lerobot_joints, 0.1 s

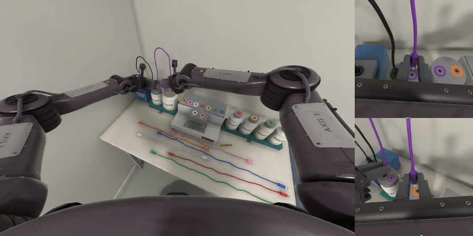R joints 94 13 -106 75 -35 -37 129, 730 36 255, 84 17 -52, 20 -98 0, 14. L joints 83 35 -103 66 -12 -2 93, 788 134 208, 76 -42 -49, -49 -87 0, 14. Torso joints 822. Base. Head 0 52. Camera 133 1 673, 61 0 -79, 0 -100 0
{"right_j1.pos": 93.8, "right_j2.pos": 12.9, "right_j3.pos": -105.7, "right_j4.pos": 75.0, "right_j5.pos": -34.5, "right_j6.pos": -36.8, "right_j7.pos": 129.0, "right_grip.pos": 13, "left_j1.pos": 83.2, "left_j2.pos": 34.9, "left_j3.pos": -102.8, "left_j4.pos": 66.2, "left_j5.pos": -11.6, "left_j6.pos": -2.1, "left_j7.pos": 92.5, "left_grip.pos": 13, "t1.pos": 821.9, "forward.pos": 0.0, "left.pos": 0.0, "turn_left.pos": 0.0, "pan.pos": 0.0, "tilt.pos": 52.0}

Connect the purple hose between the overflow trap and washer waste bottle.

{"right_j1.pos": 93.8, "right_j2.pos": 12.9, "right_j3.pos": -105.7, "right_j4.pos": 74.9, "right_j5.pos": -34.5, "right_j6.pos": -36.7, "right_j7.pos": 129.0, "right_grip.pos": 7, "left_j1.pos": 77.3, "left_j2.pos": 35.9, "left_j3.pos": -102.3, "left_j4.pos": 66.0, "left_j5.pos": -0.3, "left_j6.pos": -2.3, "left_j7.pos": 89.2, "left_grip.pos": 7, "t1.pos": 821.8, "forward.pos": 0.0, "left.pos": -0.1, "turn_left.pos": 0.0, "pan.pos": 0.0, "tilt.pos": 52.0}
